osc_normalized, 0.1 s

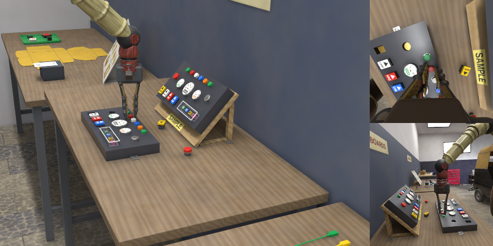R 722 -54 921, 1 0 -100, 82 -57 0, 17. Camera -248 -1361 1545, 64 67 -38, 73 -68 2

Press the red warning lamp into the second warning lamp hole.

[0.002, 0.000, -0.002, 0.000, 0.000, 0.000, 1.00]
